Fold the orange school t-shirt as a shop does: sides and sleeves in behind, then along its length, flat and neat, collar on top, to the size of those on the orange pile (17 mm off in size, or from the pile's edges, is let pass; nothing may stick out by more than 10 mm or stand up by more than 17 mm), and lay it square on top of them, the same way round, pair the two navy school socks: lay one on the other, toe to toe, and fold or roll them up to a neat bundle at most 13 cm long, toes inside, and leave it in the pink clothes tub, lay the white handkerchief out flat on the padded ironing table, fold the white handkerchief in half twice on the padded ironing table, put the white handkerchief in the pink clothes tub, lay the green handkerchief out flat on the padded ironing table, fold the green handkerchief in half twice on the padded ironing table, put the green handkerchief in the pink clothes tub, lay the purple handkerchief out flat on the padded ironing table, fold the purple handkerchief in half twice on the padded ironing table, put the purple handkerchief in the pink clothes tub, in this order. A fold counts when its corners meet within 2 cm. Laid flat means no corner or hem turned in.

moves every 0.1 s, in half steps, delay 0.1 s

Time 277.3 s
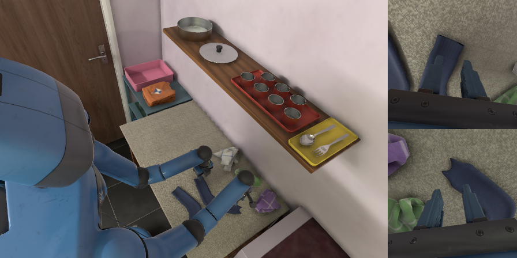C548 R574770370504600500418503442034e514714317 L529770406502600502582497557032e455728381

R504504499
hold
hold
hold
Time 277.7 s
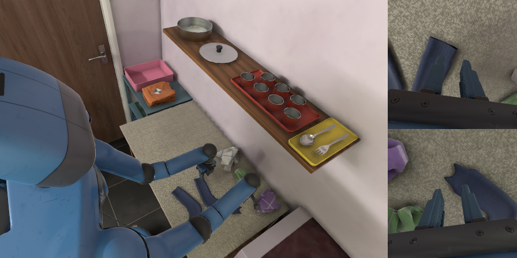C548 R576771370500600500418500442031e516713317 L530771408500600500582500557029e456727382

hold
hold
hold
R500514498 L498514500
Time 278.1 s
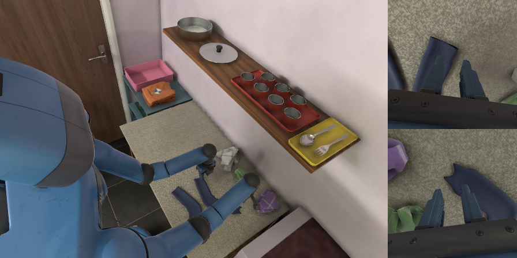C548 R576771370500600500418500443031e515713317 L530771408500600500582500557029e456727382

R500530498 L498530500
R500536500 L498538500
R501534502 L500536500
R500526500 L500526500
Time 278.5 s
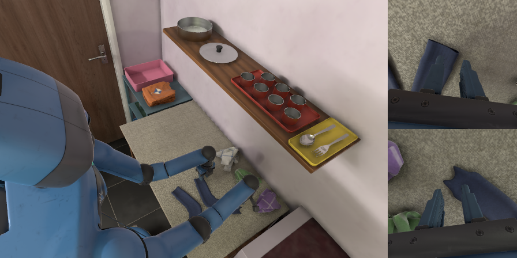C548 R576777370500600500418500443031e516713318 L530777408500600500582500557029e455728381

R500516500 L500514500
R500512500 L500512500
R498510500500500500495 L500510498500500500495
R497506497 L497506497
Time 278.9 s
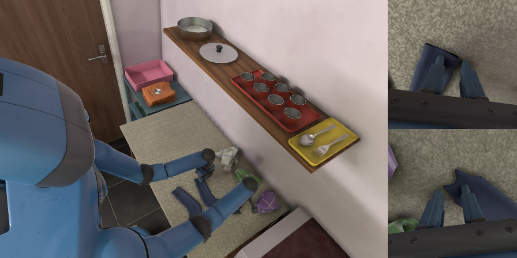C548 R576782370500600500418500443031e516712318 L530782408500600500582500557029e455728381

R497502497500500500488 L497502497500500500489
R495500497 L495500497
R495500497500500500494 L495500497500500500494
R493500496 L495502497
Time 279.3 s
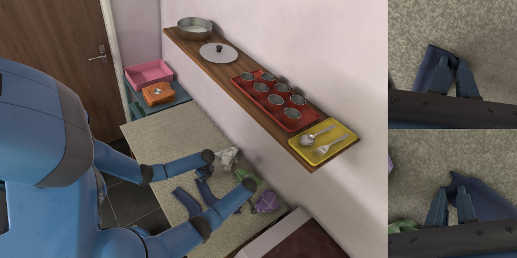C548 R575782370500600500418500443014e515713317 L529782407500600500582500557012e454728381

R493500496500500500495 L497502497500500500496
R495500495 L495500497
R495500495500500500495 L495500497500500500495
R495500497 L495502497
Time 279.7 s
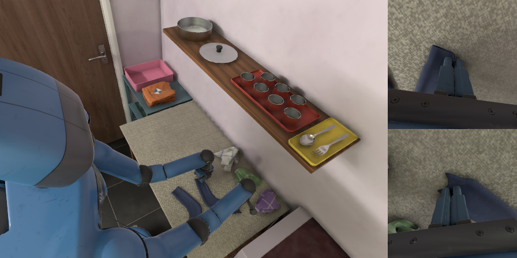C548 R574782369500600500418500443002e514715316 L528782407500600500582500557003e453729380

R495500497 L495502497
R497500497
hold
R498500500
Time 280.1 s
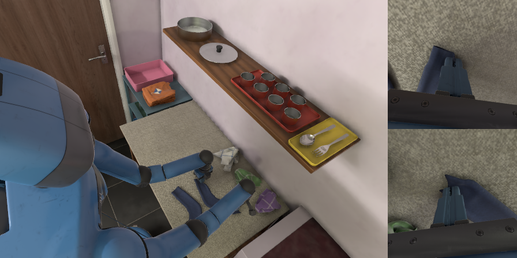C548 R573782368500600500418500443002e513716315 L528782406500600500582500557003e452729380

hold
hold
R495486497 L497492497500500498500
R489472493502500499500 L493486496
R486466490503500497500 L493482496503500497500
